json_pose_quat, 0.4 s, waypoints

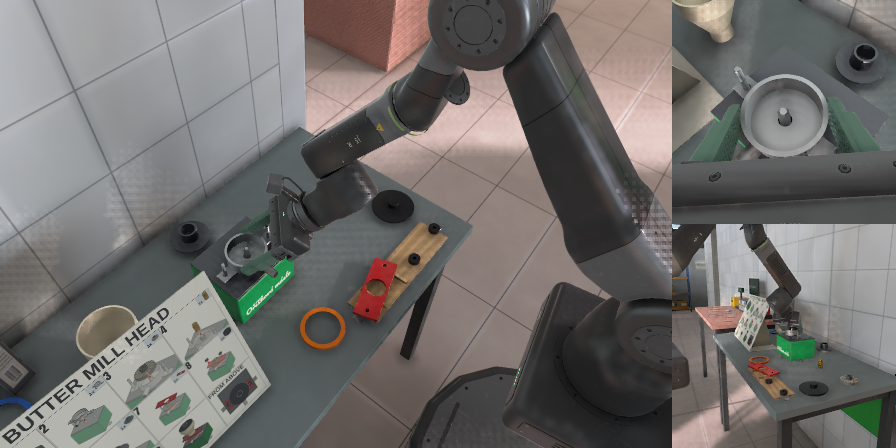R 665 88 126, 62 47 -63, 61 -80 0, 75. Base. Camera 283 481 868, 29 -55 -78, -87 -50 3
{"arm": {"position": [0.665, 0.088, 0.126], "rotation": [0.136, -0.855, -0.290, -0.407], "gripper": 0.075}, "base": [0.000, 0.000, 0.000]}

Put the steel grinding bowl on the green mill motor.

{"arm": {"position": [0.664, 0.088, 0.131], "rotation": [0.138, -0.855, -0.289, -0.408], "gripper": 0.056}}
